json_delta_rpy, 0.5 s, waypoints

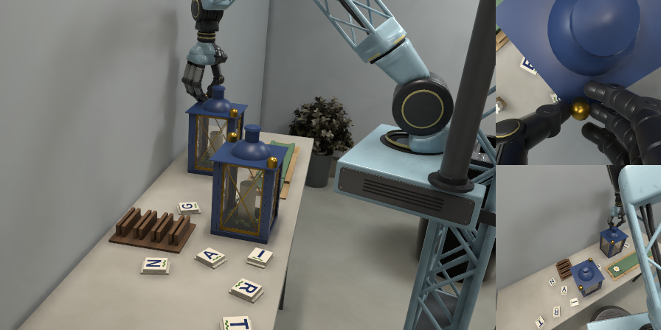R 779 -136 234, 0 0 -100, 35 93 0, 21, tips 0 -20 174, 30 15 176, 0 23 178, -30 16 176. Camera -131 1209 651, 44 -81 -38, -86 -50 7

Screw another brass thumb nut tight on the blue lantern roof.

{"arm": {"position": {"x": 0.8, "y": 1.4, "z": 0.0}, "rotation": {"roll": 0.1, "pitch": 0.0, "yaw": -15.5}, "grip": 0.04, "thumb": {"thumb_x": 0.0, "thumb_y": 7.6, "thumb_z": -1.6}, "index": {"index_x": 0.0, "index_y": 0.4, "index_z": 1.1}, "middle": {"middle_x": 0.0, "middle_y": -8.5, "middle_z": -1.7}, "ring": {"ring_x": 0.0, "ring_y": 0.2, "ring_z": 1.0}}}
